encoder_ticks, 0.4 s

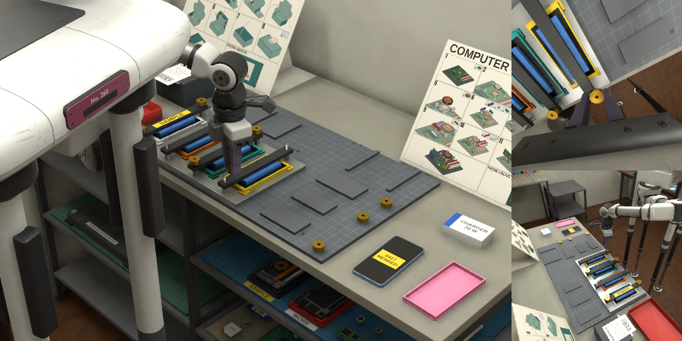R joints -57 108 92 141 80 74 -50, 537 -75 950, 0 -1 -100, -54 -84 0, 25. Torso joints 671. Base. Camera -774 -891 1929, 73 42 -54, 49 -87 -2
1400,3277,3096,3655,2961,2895,1482,25,671,0,0,2048

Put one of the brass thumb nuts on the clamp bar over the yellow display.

1360,3269,3125,3660,2988,2884,1487,18,671,0,0,2048
